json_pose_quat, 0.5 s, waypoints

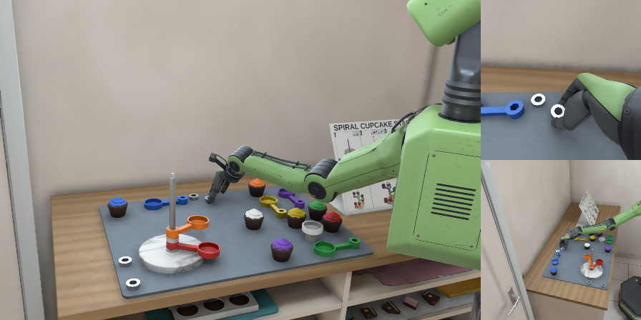R 690 -493 23, 40 14 -91, 33 -94 0, 18, tips 15 22 125, 15 66 126, 7 44 74, -10 40 66. Base. Camera 131 843 671, 31 -89 -34, -94 -34 5
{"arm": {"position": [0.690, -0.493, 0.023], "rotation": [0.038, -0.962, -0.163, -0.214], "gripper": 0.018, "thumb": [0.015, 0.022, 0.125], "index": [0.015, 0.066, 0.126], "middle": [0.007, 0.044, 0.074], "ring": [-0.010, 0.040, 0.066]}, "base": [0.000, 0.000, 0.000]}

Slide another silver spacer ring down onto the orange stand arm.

{"arm": {"position": [0.695, -0.490, 0.048], "rotation": [0.035, -0.962, -0.168, -0.212], "gripper": 0.001, "thumb": [0.016, 0.036, 0.122], "index": [0.017, 0.054, 0.122], "middle": [0.007, 0.044, 0.071], "ring": [-0.010, 0.040, 0.063]}}
